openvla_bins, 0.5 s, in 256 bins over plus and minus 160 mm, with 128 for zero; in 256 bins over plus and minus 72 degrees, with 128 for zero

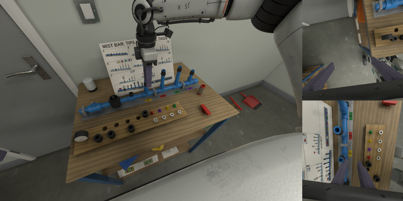R -17 -91 485, 0 65 76, 24 74 -63, 34. L -444 153 233, 0 66 75, 95 -24 21, 128. Base. Head -18 49. Camera 466, 0 -66 -75

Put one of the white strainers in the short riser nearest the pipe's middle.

151 213 103 128 128 128 67 128 128 128 128 128 128 255 128 128 128 128 128
